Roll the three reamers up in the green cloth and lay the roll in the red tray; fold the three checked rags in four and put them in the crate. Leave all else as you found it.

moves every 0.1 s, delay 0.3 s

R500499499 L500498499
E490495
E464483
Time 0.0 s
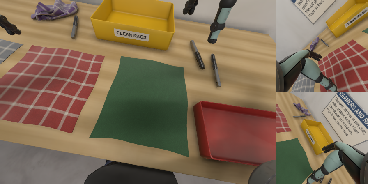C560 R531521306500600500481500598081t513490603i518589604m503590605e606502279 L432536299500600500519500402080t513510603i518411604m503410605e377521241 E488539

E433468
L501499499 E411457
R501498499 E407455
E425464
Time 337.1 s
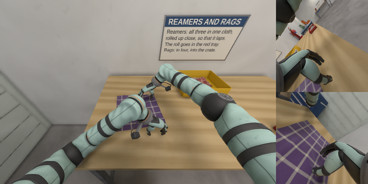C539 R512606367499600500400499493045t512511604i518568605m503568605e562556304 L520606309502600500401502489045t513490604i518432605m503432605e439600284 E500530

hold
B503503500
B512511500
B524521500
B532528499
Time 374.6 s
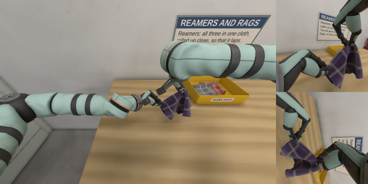C539 R542560331552585500488507599000t513530604i518541605m504544604e595521289 L523579331579561500492510401000t513470605i519459605m503458602e413550299 E500530

R502499500500500514500 L494487500500501515500
R502499500500500514500 L495486500500500515500
R502499500500500514500 L496486500500500516500
R502499500500500513500 L497486500500500515500
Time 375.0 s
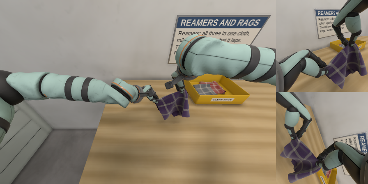C539 R542560332534594500486505599000t513530604i518541605m504544604e602527287 L519574331562578500489508401000t513470605i519459605m503458602e416532298 E500530

R502500500500500513500 L498486500500500515500
R501500501500500514500 L498486500500500515500
R502500501500500514500 L499486500500500515500
R502500500500500513500 L499486500500500515500
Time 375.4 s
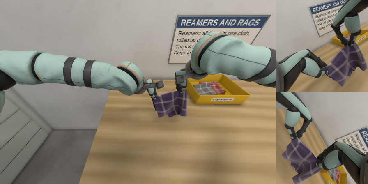C539 R543561332514599500486502599000t513530604i518541605m504544604e608532283 L517569332543590499488505401000t513470605i519459605m503457602e422519296 E500530

R501500500500500512500 L500486500500500512500
R501501500500500511500 L500486500500500508500
R500501500500500508500 L500486500
R499500500500500507500 L500486500
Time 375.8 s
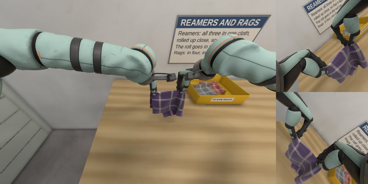C539 R543562333495600500486499599000t513530604i518541605m504544604e614537278 L516564333524597499487502401000t513470605i519459605m503457602e431510294 E500530

R499500500500500506500 L501486500
R500500500500500506500 L502487500
R501500500500500506500 L503488500
R500500500500500505500e504511497 L503488500
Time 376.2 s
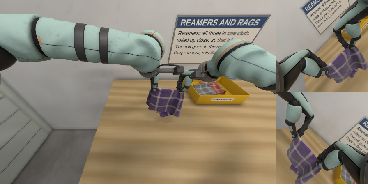C539 R543562333480598500486497599000t513530604i518541605m504544604e617540275 L516558333514599499487500401000t513470605i519459605m503457602e434507293 E500530

R500501500500500505500e502510498 L503489499
R499500500500500505500 L503490499
R499499499 L502493500
hold
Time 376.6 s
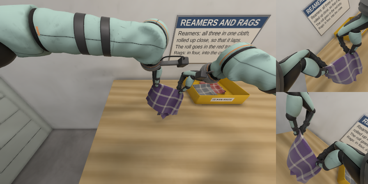C539 R543563334472596500486496599000t513530604i518541605m504544604e619543273 L518554334514599499487501401000t513470605i519459605m503458602e436505292 E500530

hold
hold
hold
hold
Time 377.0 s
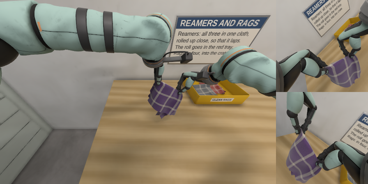C538 R543564334467594500486496599000t513530604i518540605m504544604e620545272 L519551334514599499487501401000t513470605i519459605m503458602e437504292 E500530

hold
hold
R500498499t503525489i497484492m499495497 L498497499
R500497499t501509496i499500499m499504500 L499495499
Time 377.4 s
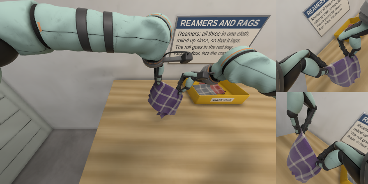C539 R543564334467594500486496599000t513530604i518541605m504544604e620545272 L519551334514599499487501401000t513470605i519459605m503458602e437504292 E500530

R501497499t500493500i500515501m500511501 L499494499
R501497499t500488500i500519500m500512501 L499495499
R501497499t500485501i499518499m500514501 L499495499
R500496498t500491500i499510499m500508500 L500495499
R500496498t500497500i500503500m500504500 L500495499
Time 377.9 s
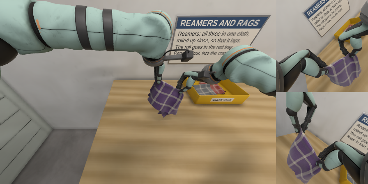C538 R543563334467594500486496599009t513529604i518549606m504551605e620544271 L519550334514599499487501401000t513469605i519459605m503457602e437504291 E500530

R500497499 L499496499
L499497499
R499498499i500499500
hold
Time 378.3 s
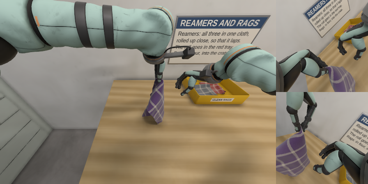C538 R544562334467594500486496599031t513518604i517562605m503561605e621544271 L520549334514599499487501401000t513469605i519459605m503457602e438504291 E500530

hold
hold
L498498499
hold
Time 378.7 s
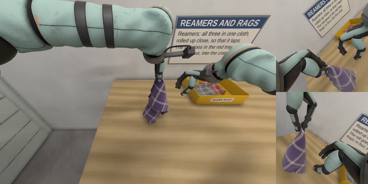C538 R544562334467594500486496599031t513518604i518561605m503561605e621544271 L520548335514599499487501401000t513469605i519459605m503457602e438503291 E500530

hold
hold
hold
hold
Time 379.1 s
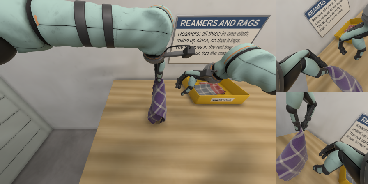C538 R544562334467594500486496599031t513518604i518561605m503561605e621544271 L520548335514599499487501401000t513469605i519459605m503457602e438503291 E500530

hold
hold
R504496498501498499500t500497500i500503500m500502500 L497494500501503501500
R509494497501496499500t500492500i500508500m500508500 L496489502501507501500
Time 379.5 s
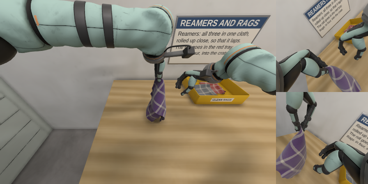C538 R544562334467594500486496599031t513518604i518561605m503561605e621544271 L520548335514599499487501401000t513469605i519459605m503457602e438503291 E500530

R512493496501494499500t500487500i500513500m500513500 L496486503500511502500
R514494495501493498500t500488500i500512500m500512500 L497485504500514502500
R515494495501493497500 L497485505500514502500
R513494495500493497500 L497487504500514502500
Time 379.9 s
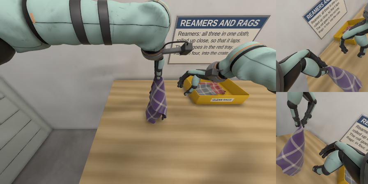C539 R546561334468595499483495598036t513515604i518564605m503564605e622543269 L519546335513599499482501402000t513469605i519459605m503457602e437504291 E500530

R509495494500493498500 L497490503501514501500
R506497494501493498500 L498493503502514501500
R503497494502493498500 L498493503501514501500
R500498493503494499500 L498493503501514500500
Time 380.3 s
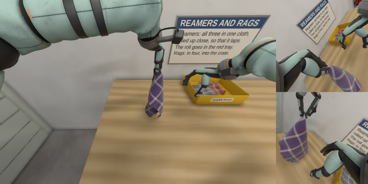C538 R553559332471596497472495596059t513504604i518575605m503575605e625542264 L518541338508600496461500408000t513469605i519459605m503457602e435507293 E500530

R499499493503494500500 L498494503501514500500
R499501493503493500500 L498495503501515501500
R499501493504493501500 L499495503501515501500
R499502492504494501500 L499495502501514500500
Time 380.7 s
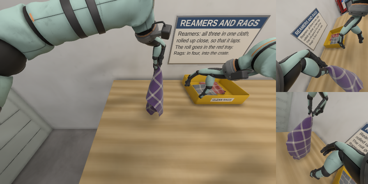C539 R555559330474596497463492592060t513503604i518576605m503575605e626542261 L517538340506600497442501419000t513469605i519459605m503457602e433511295 E500530

R499502492503494500500 L499494502501514500500
R498503491503493500500 L498495503501514500500
R497505491503493501500 L498496502502514501500
R498505491503494501500 L499496502502514501500
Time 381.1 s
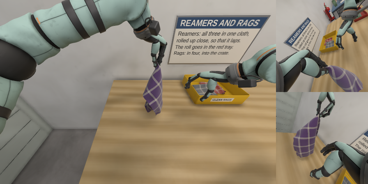C539 R555560327473596500454487588060t513503604i518576605m503575605e628543257 L517536341504600497425501434000t512469605i519459605m503457602e434515297 E500530

R498506491503494501500 L499496502501514500500
R497507491504493500500 L499497502501514500500
R496508491504493500500 L498497502501514501500
R496508490503494501500 L499497501501514501500
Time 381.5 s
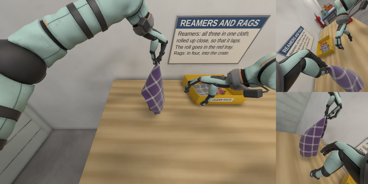C538 R554563323472596502444482581060t513503604i518576605m503575605e629545253 L517535343503600498411501455000t512469605i519459605m503457602e437518299 E500530

R495510490503494501500 L499498501501514501500
R495511490503493500500 L499498501501513501500
R496508491502494500500 L499498500501511500500
R496505493502496500500 L498498499501508500500
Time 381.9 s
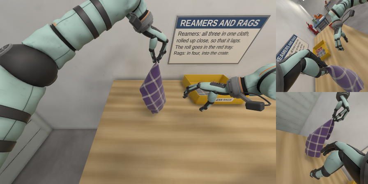C539 R553567320470595505437477574060t513503604i518576605m503575605e631547250 L517534345501600499403501476000t512469605i519459605m503457602e441520299 E500530

R497502496 L498499499501504500500
hold
hold
L499498498
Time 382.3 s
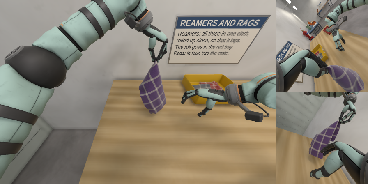C539 R552571317470595506431474568060t513503604i518576605m503575605e631550248 L517534345501600500401500490000t512469605i519459605m503457602e446521300 E500530

hold
hold
hold
hold
hold
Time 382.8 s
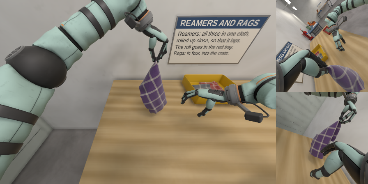C538 R552571317470595506431474568060t513503604i518576605m503575605e631550248 L517534345501600500400501491000t512469605i519459605m503457602e446521300 E500530

R502500508496500502500t500504500i500496500m500497500
R506500518492500505500t500505500i500497500m500499500
R508501525490499507500t501513500i500492500m500496500
R508502530488499508500t500503500i500498500m500499500
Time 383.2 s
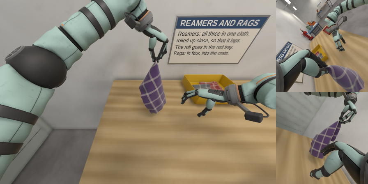C538 R552571318469595505431474568060t513503604i518575605m503575605e631550248 L517534346501600500400501490000t512469605i519459605m503457602e446521300 E500530

R505502531486500508500t500498500m500498500
R503502529486500508500i500502500
R502503528487500508500
R501503527487500508500
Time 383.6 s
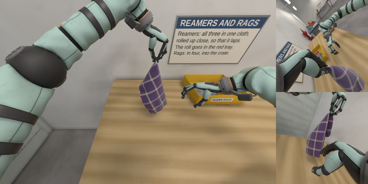C539 R555573329459590488433479571047t513511605i518570605m503572605e627557258 L517534346500600500400501490000t512469605i519459605m503457602e446521300 E500530

R498503526487500508500
R496504525487500508500
R493505525487500508500
R490505524487500508500e468507530
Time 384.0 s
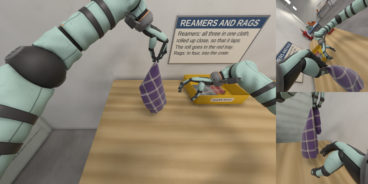C539 R556574342448579468434487574052t513507604i518571605m503572605e619562271 L517534345501600500400501490000t512469605i519459605m503457602e446521299 E500530

R486505522487501508500e464509530
R484505520487501508500e461507528
R486504515489500506500e464502524
R489503510492500504500e470500518
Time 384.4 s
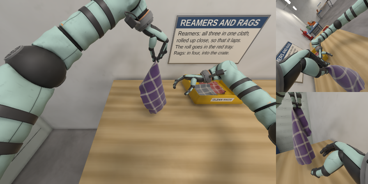C539 R553576351440565454435493576052t513507604i518571605m503572605e607564284 L517534345500600500400501490000t512469605i519459605m503457602e446521299 E500530

R493500504
hold
hold
hold
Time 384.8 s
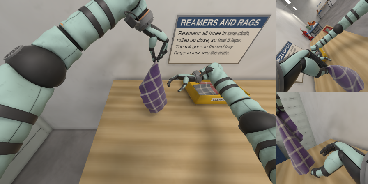C539 R547578359434550444435500576052t513507604i518571605m503572605e593566293 L517534345501600500400501490000t512469605i519459605m503457602e446521299 E500530

hold
hold
hold
hold
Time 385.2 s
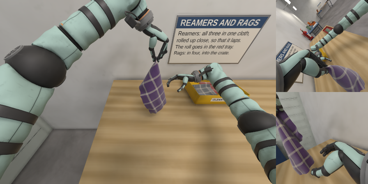C539 R547578359434550444435500576052t513507604i518571605m503572605e592566294 L517533345501600500400501490000t512469605i519459605m503457602e446521299 E500530

hold
hold
hold
hold
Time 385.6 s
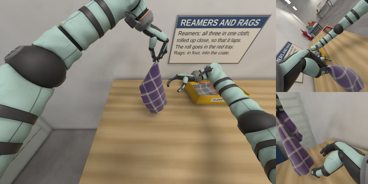C539 R547578359434550444435500576052t513507604i518571605m503572605e592566293 L517534345501600500400501490000t512469605i519459605m503457602e446521299 E500530

hold
hold
hold
hold
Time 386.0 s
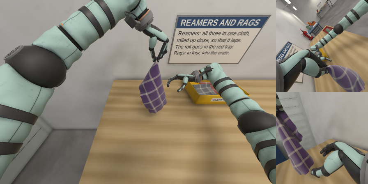C539 R547578359434550444435500576052t513507604i518571605m503572605e592566293 L517534345501600500400501490000t512469605i519459605m503457602e446521299 E500530

hold
hold
R495500496t500499500i500502500m500501500
R490502494t500493500i500507500m500507500
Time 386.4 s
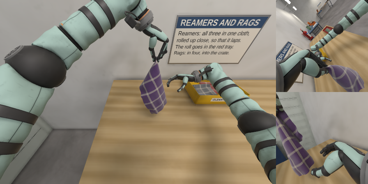C539 R547578359434550444435500576052t513507604i518571605m503572605e592566293 L517534345501600500400501490000t512469605i519459605m503457602e446521299 E500530

R487502492t500490500i500510500m500510500e495513498
R485503491e494517498
R485505490e495517497
R485505490
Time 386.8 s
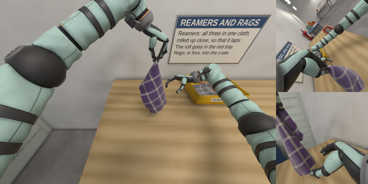C539 R545579358434550444435500576056t513505605i518574605m503574605e593567293 L517534345501600500400501490000t512469605i519459605m503457602e446521299 E500530

R486505490
R486506489
R486506489
R487506489
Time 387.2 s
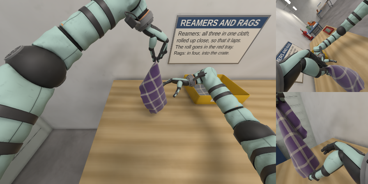C539 R539581354434550444435500576072t513497604i518581605m503582605e593575290 L517534345501600500400501490000t512469605i519459605m503457602e446521299 E500530

R488507489
R488506489
R490505491
R493503493
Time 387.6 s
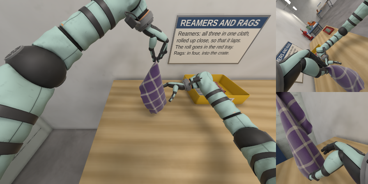C539 R533586350434550444435500576072t513497604i518581605m503582605e593580288 L517534345501600500400501490000t512469605i519459605m503457602e446521299 E500530

R496501496
R498499498
hold
hold
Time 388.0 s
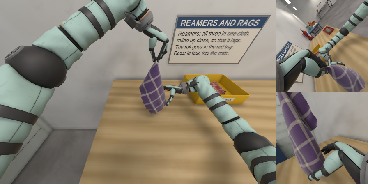C539 R529588347434550444435500576072t513497604i518581605m503582605e594584285 L517534345501600500400501490000t512469605i519459605m503457602e447521299 E500530

hold
hold
hold
hold
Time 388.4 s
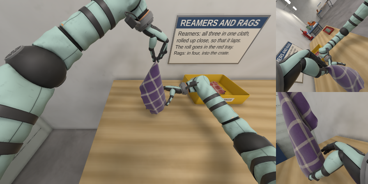C539 R529588346434550444435500576072t513497604i518581605m503582605e594584285 L517534345501600500400501490000t512469605i519459605m503457602e447521299 E500530

hold
Rt500501500i500499500
Rt500506500i500494500m500494500
Rt500512500i500489500m500488500
Rt500512500i500488500m500488500
Rt500511500i500488500m500488500
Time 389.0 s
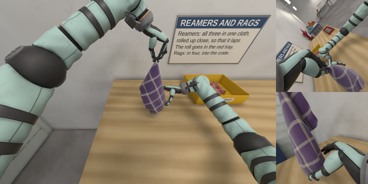C539 R529588346434550444435500576072t513497604i518581605m503582605e594584285 L517534345501600500400501490000t512469605i519459605m503457602e446521299 E500530

Rt500511500i500488500m500488500
Rt500510500i500495500m500495500
Rt500503500i500494500m500495500
Rt500503500i500497500m500497500
